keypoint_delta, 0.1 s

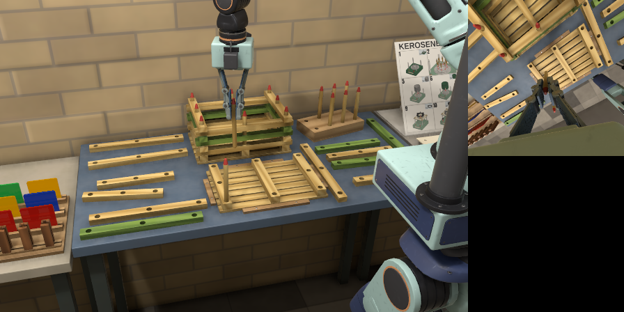R -5 512 1088, 1 100 0, 99 -1 -12, 10. Base. Camera 726, 0 51 86, 100 1 0

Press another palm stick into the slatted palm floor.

R474528466509501499488501501
